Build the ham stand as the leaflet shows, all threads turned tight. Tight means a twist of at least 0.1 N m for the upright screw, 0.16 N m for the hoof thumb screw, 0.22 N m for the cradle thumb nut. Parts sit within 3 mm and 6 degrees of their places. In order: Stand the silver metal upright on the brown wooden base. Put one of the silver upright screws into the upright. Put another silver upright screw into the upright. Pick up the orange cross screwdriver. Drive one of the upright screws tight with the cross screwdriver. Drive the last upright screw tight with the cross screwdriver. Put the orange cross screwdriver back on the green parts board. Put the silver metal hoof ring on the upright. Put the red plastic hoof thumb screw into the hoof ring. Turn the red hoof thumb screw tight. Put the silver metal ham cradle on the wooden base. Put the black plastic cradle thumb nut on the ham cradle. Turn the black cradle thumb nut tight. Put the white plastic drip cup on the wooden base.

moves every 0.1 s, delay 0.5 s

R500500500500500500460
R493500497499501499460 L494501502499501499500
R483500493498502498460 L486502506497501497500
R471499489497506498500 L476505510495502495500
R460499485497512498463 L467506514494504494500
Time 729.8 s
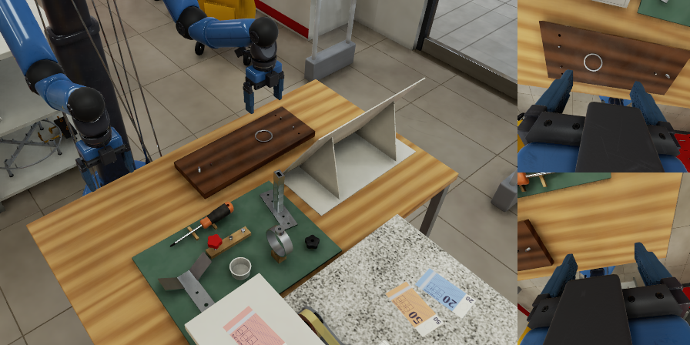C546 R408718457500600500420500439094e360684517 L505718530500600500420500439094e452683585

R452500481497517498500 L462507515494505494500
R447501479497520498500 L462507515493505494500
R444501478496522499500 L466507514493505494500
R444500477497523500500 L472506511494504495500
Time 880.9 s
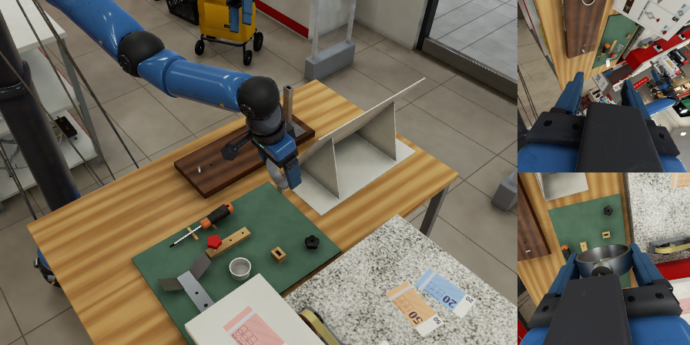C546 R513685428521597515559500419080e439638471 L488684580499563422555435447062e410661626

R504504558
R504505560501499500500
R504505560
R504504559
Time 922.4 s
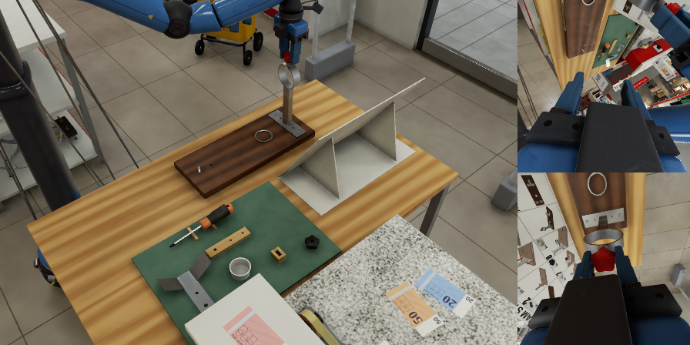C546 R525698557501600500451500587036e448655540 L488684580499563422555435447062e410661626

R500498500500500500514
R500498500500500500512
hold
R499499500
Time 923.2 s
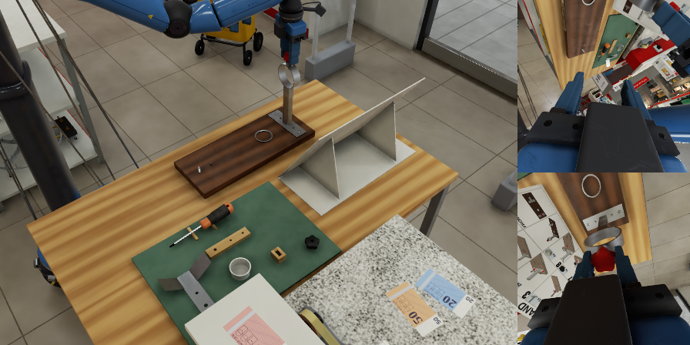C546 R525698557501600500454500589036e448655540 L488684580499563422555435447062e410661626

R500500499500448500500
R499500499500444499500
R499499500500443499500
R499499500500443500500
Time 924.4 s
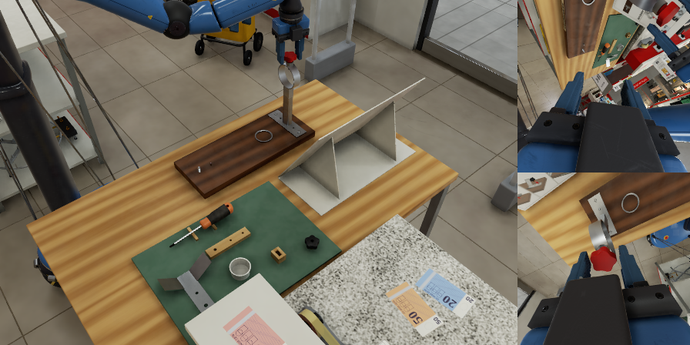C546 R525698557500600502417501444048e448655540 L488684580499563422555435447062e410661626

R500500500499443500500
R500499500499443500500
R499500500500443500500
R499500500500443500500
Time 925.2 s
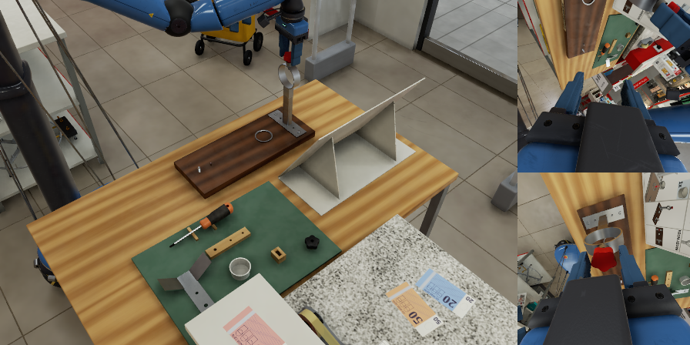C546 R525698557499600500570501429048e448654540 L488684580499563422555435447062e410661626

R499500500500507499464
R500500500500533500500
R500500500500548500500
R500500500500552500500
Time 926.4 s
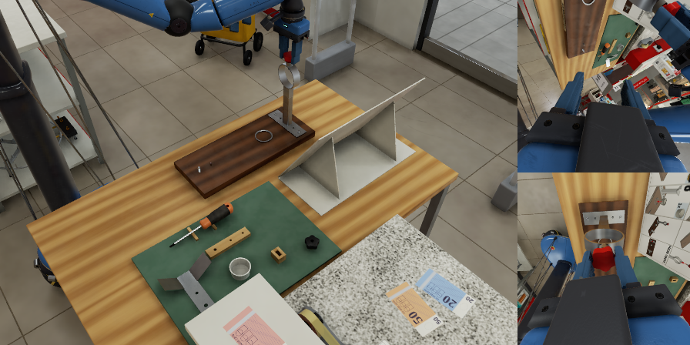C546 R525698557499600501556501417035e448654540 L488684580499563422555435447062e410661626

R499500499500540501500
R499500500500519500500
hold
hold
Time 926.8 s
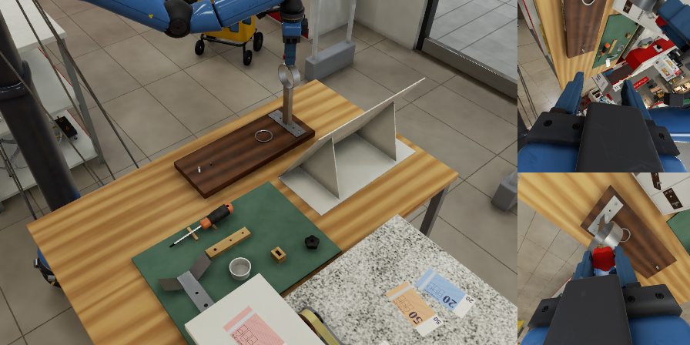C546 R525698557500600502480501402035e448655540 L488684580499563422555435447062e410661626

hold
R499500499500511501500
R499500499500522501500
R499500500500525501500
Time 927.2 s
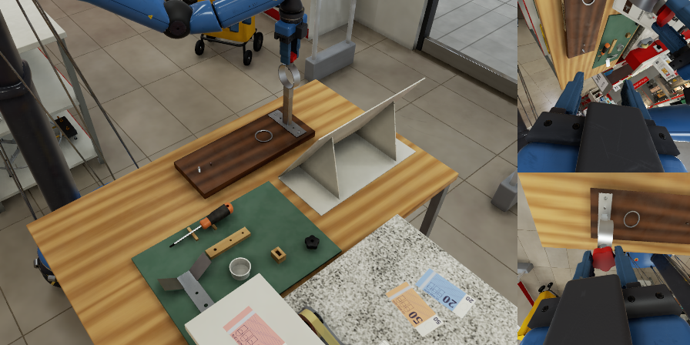C546 R525698557500600502437502422035e448655540 L488684580499563422555435447062e410661626

R499500500499525501500
R499500500500525500500
R499500499500525500500
R499500499500525501500
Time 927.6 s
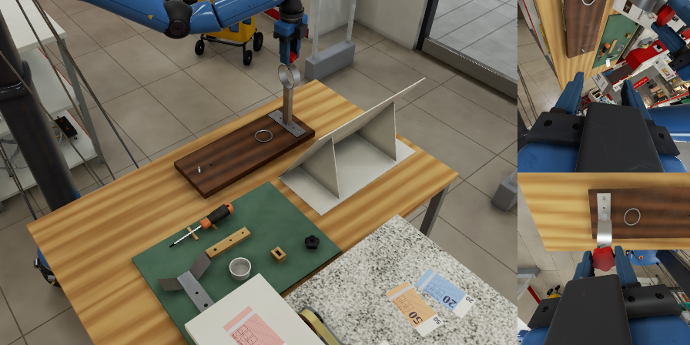C546 R525698557501600502425502434035e448655540 L488684580499563422555435447062e410661626

R499500499500526501500
R499500499500526501500
R499500499500524501500
R499500499500518500500
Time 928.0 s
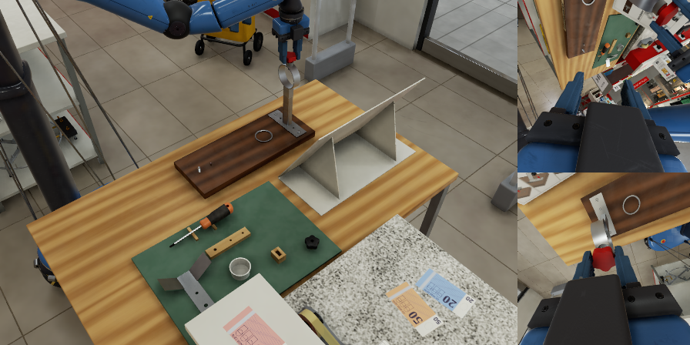C546 R525698557501600501406502466035e447656540 L488684580499563422555435447062e410661626

hold
R499500499500505500500
hold
R499500499500504500519
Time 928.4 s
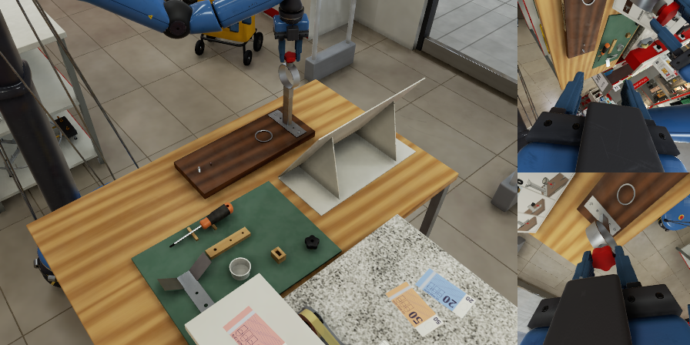C546 R525698557501600501400501500037e448655540 L488684580499563422555435447062e410661626

R499498499
R499495499
R499488499
R499480497501502498500
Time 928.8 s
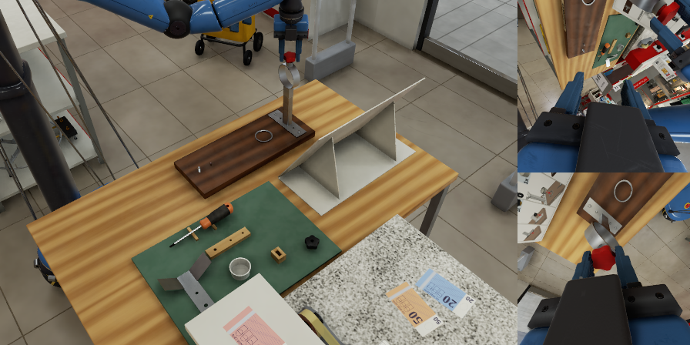C546 R525698557501600501400501505037e448655540 L488684580499563422555435447062e410661626

R497477489502501493500
R494479478502500487510
R488486462501497485500
R483494448500495485500
R480502443498494489500
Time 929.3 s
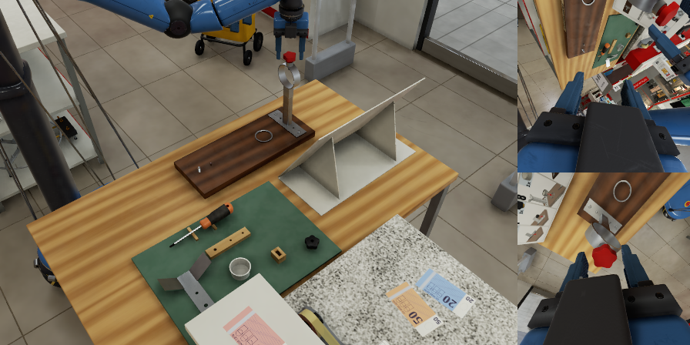C546 R525693556502600501400502507056e448655540 L488684580499563422555435447062e410661626

R478507441495493493500
R477511441494492496500
R477512443494492499500
R477513442493492501500
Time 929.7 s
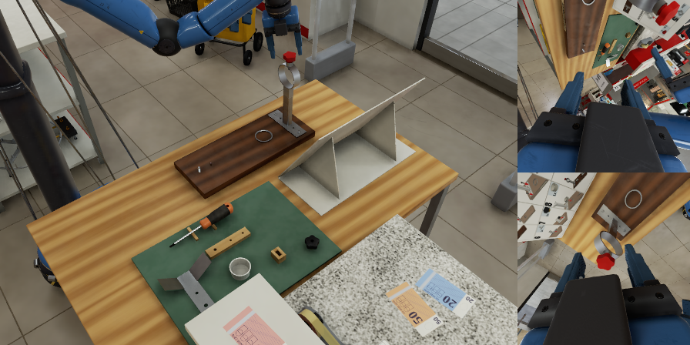C546 R520687541523597503403523504066e437669531 L488684580499563422555435447062e410661626

R477513442493492501500
R477513442493492502500
R476512442493492502500
R476512442493493503500
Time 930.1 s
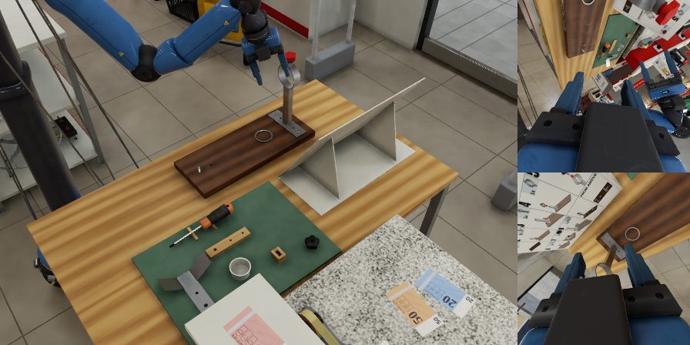C546 R509691515530595499405530491066e425679521 L488684580499563422555435447062e410661626

R476512443494493504500
R476512443495492505500
R476512443495492506500
R476512443496493506500
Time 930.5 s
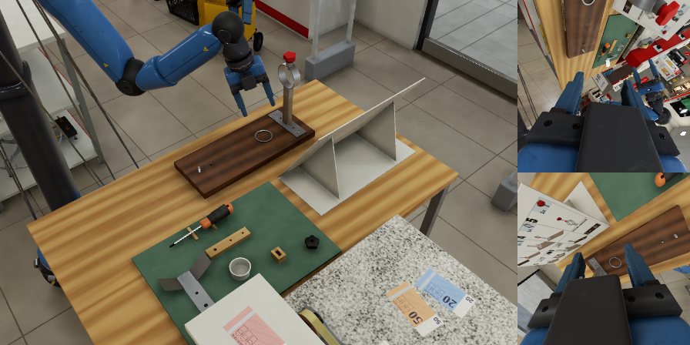C546 R498697489529596493407526476066e417683512 L488684580499563422555435447062e410661626

R476512443498493507500
R476512444499492508500
R475512444500492508500
R475512445503492509500
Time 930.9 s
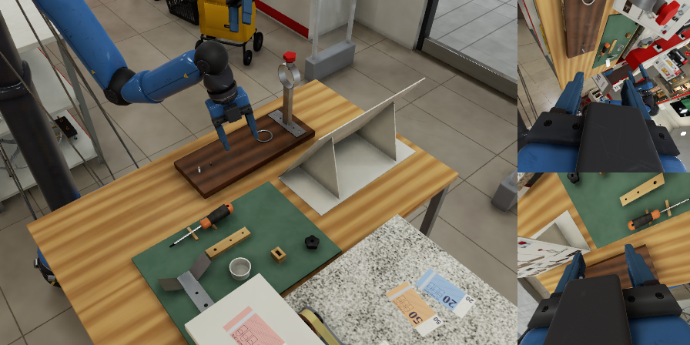C546 R487702464523597489409517463066e412683504 L488684580499563422555435447062e410661626

R475511446505492510500
R477510449505493508500
R480509454504494505500
R483508461502496503500
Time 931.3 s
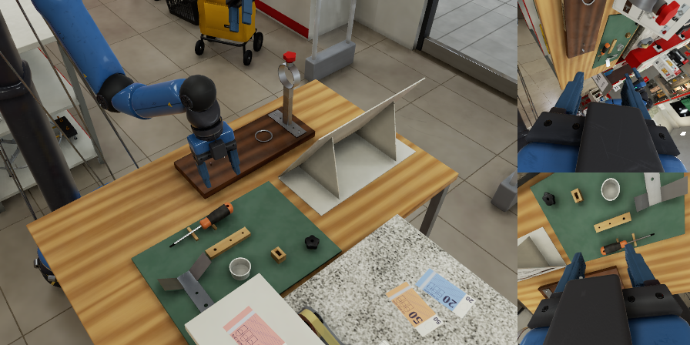C546 R476708439513599491412507452066e412680492 L488684580499563422555435447062e410661626

R486506468
R490504475500499500500
R493503482
R496501490499500500500
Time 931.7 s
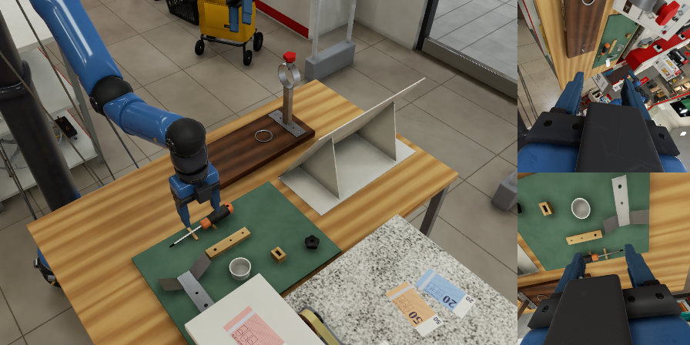C546 R465713416502600500418501443066e414670477 L488684580499563422555435447062e410661626

R499500497
hold
hold
hold
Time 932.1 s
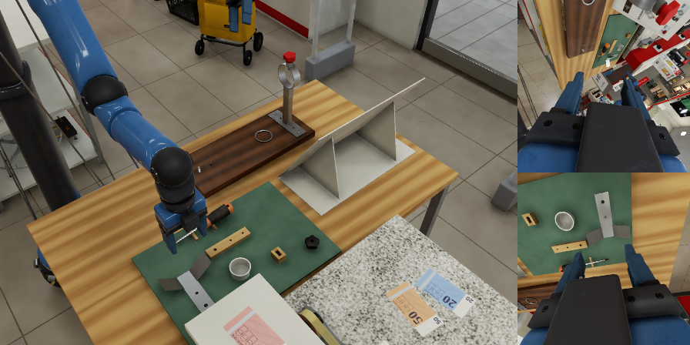C546 R460716404500600501419501441066e414664469 L488684580499563422555435447062e410661626

hold
hold
R501500500
hold
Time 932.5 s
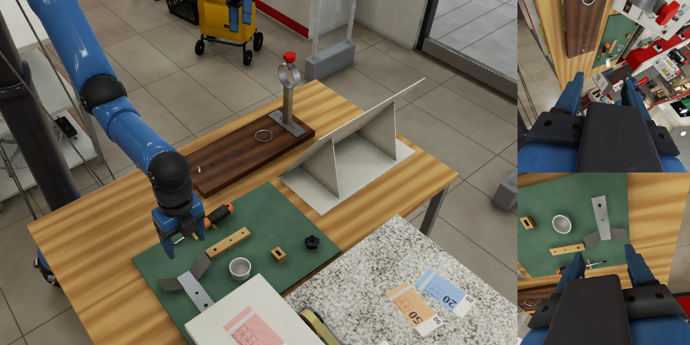C546 R460716403500600500419500441066e414663469 L488684580499563422555435447062e410661626

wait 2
R500501500 L500501500
R500507500e500507500 L500506500e500507500
R500514500e500515500 L499514500e500515500
R499520501e500520500 L499521500e499520500
R500524500e500520500 L500525500e499520500
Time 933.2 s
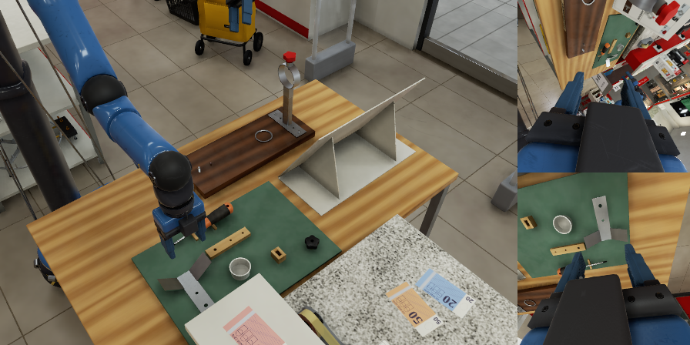C546 R460716403500600500419500441066e414663469 L488684580499563422555435447062e410661626

R500523500e500519500 L500523500e500520500
R500519500e500519500 L500519500e500519500
R499517500e500519500 L500517500e501519500
R499518500e500519500 L500518500e500519500
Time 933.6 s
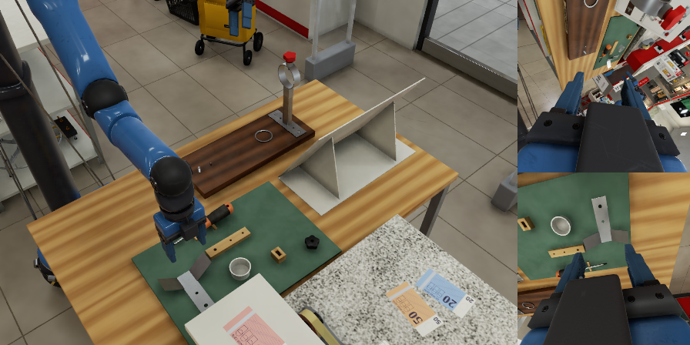C546 R460722404500600500419500441066e414669469 L488690580499563422555435447062e410666626

R500518500e500519500 L500518500e500519500
R500519500e501519500 L500519500e500520500
R500520500e500520500 L500520500e500520500
R500520500e500520500 L499519500e500520500
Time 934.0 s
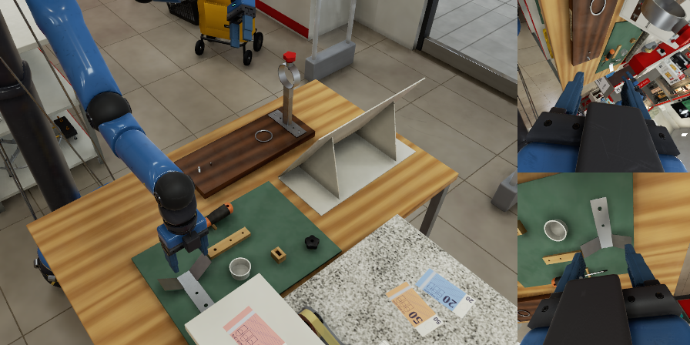C546 R460732403500600500419500441066e414677469 L488700580499563422555435447062e410675626

R500517501e500520500 L499517500e500520500
R500512501e501519500 L500512500e501518500
R499505500e500511499 L500505501e501510500
hold
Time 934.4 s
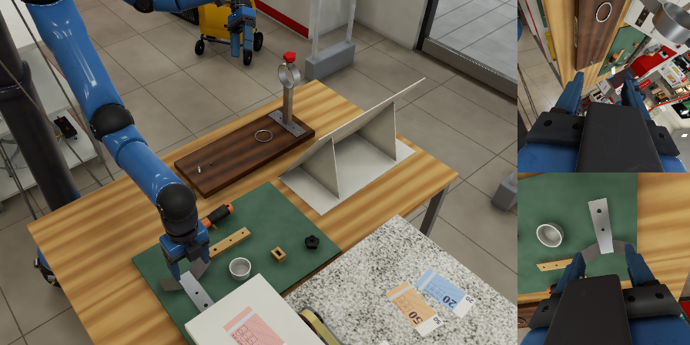C546 R460741403500600500419500441066e414686469 L488709580499563422555435447062e410684626

hold
hold
hold
R500510500
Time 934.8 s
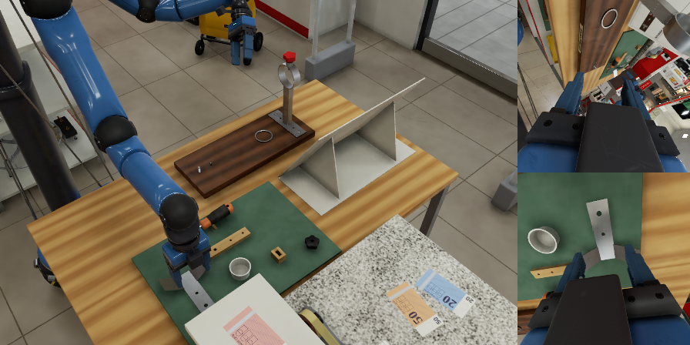C546 R460746404500600500419500441066e414694469 L488714580499563422555435447062e410691626

R501520500
R500527501
R500530501
R500528500
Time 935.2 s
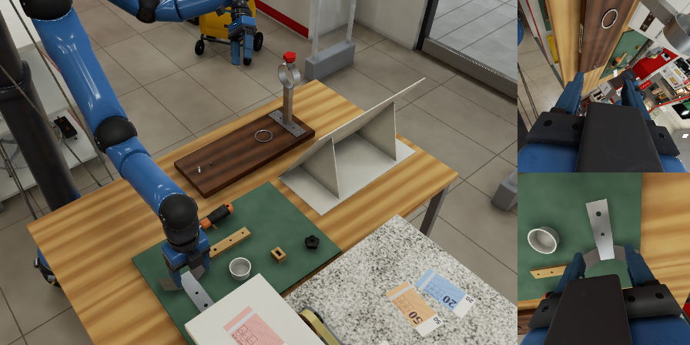C546 R460746403500600500419500441066e414693468 L488714580499563422555435447062e410691626

R500522500
R500516500
R500511500
hold
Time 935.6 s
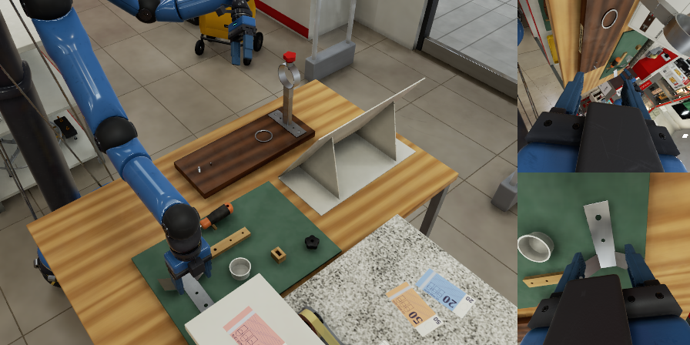C546 R460757404500600501419500441066e414694469 L488714580499563422555435447062e410691626

R500501500
hold
R500500500500500501460
R500500500500500501460
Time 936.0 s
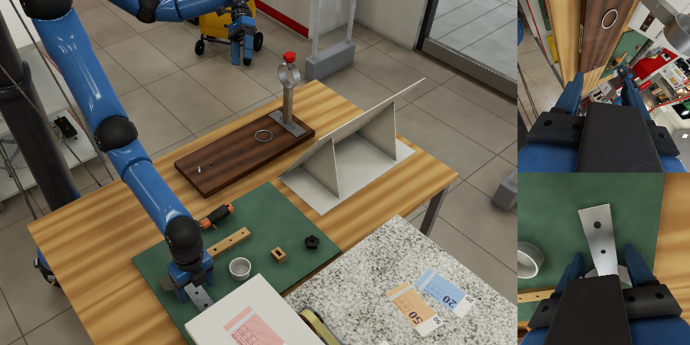C546 R460765404500600500419500441066e415692468 L488714580499563422555435447062e410691626

R500500500500500500460
hold
hold
R499500500500500500460
R499500500500500500460
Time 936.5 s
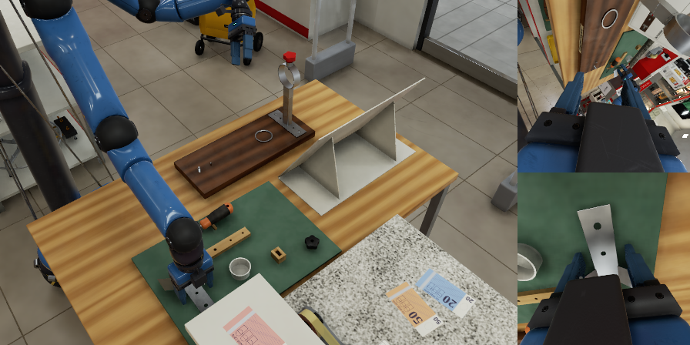C546 R460765404499600500419500441066e415692467 L488714580499563422555435447062e410691626

hold
hold
hold
R500498500 L499497500
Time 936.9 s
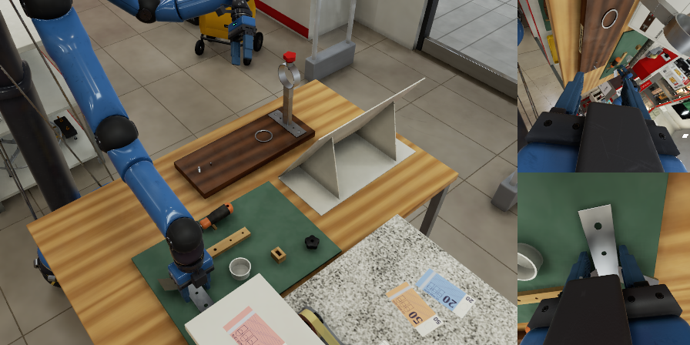C546 R460766404500600500419500441040e415692467 L488714580499563422555435447062e410691626

R500491500e500491500 L499491499e500491500
R500481500e500482500 L500483500e500482500
R500474500e500479500 L500476501e501478500
R499473501e500482501 L499475501e501480500
R499476501e500482501 L499478501e500481500
R499481500e500480500 L499482500e499481500
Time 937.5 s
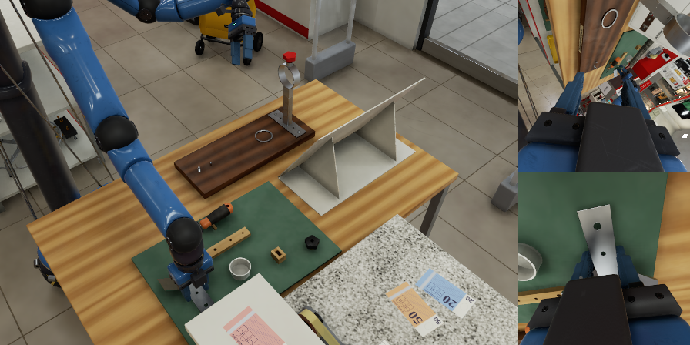C546 R460765404500600500419500441040e415691468 L488713580499563422555435447062e410690626

R500488500e501479499 L500488500e499483500
Re501488499 L500496500
R500498500
hold
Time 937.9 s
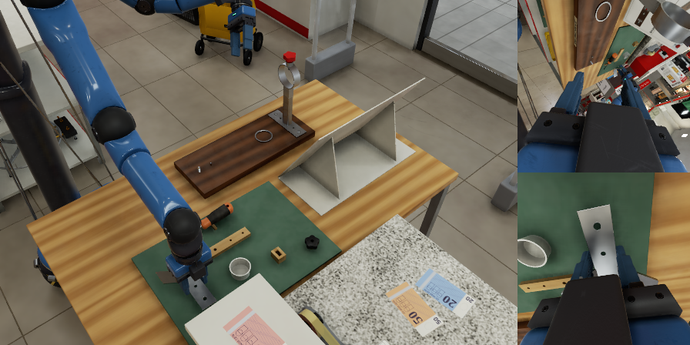C546 R460754403500600500419500441040e414682468 L488703580499563422555435447062e410680626

hold
hold
R500498512500501500500
R500497526500504500500
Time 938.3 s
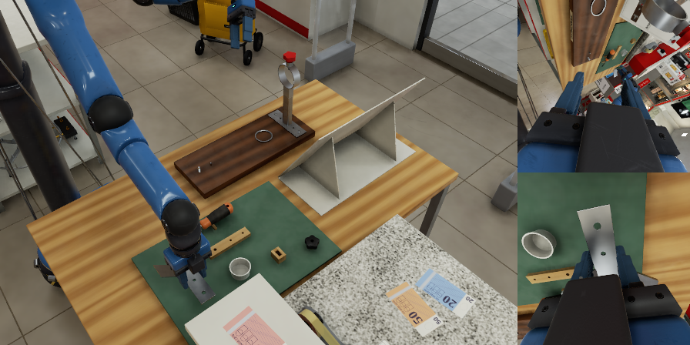C546 R460751404500600500419500441040e415677468 L488699580499563422555435447062e410676626

R500497539500511501500
R501496548500518500500
R501497556500523500500
R501497560501527500500
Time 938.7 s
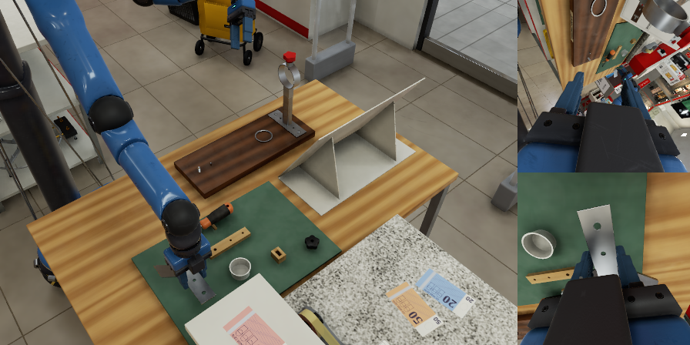C546 R460750404500600500419500441040e414679470 L488699580499563422555435447062e410676626

R501497561501529500500
R501497562501529500500
R502497562501529500500
R502497562501529500500
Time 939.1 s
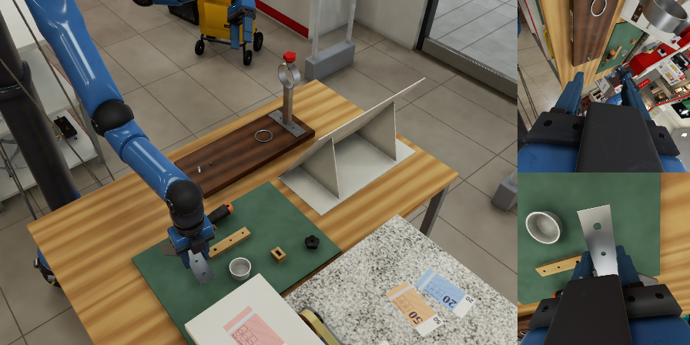C546 R461749422500600499409500459040e408694486 L488699580499563422555435447062e410676626

R502497562501529500500
R501497563501529500500
R501497562500529500500
R502498561501529500500
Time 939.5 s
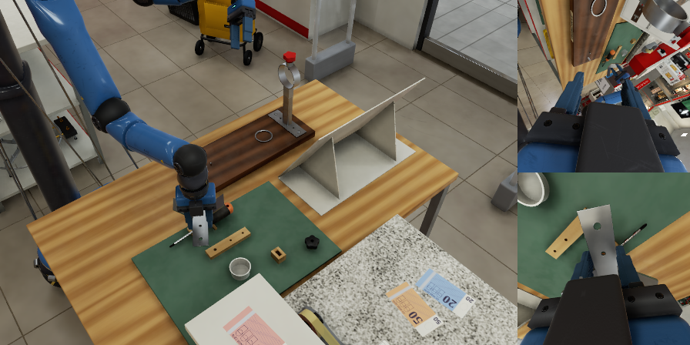C546 R462748450500600500400500502040e401703503 L488699580499563422555435447062e410676626

R502501557501526500500
R501503552501523500500
R501507543501516500500
R502510534501510500500
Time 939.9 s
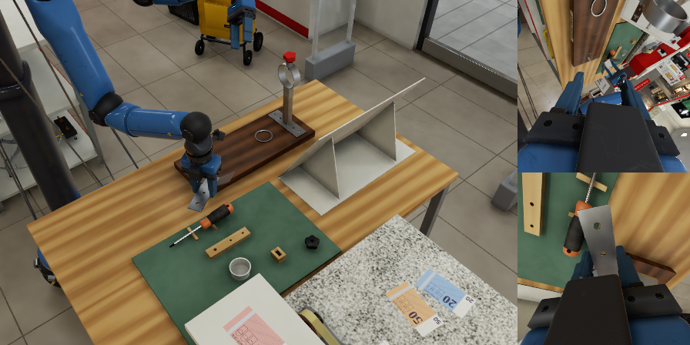C546 R463747477500600499411500545040e393707515 L488699580499563422555435447062e410676626

R501513523
R501513514
R500508506
R500501501
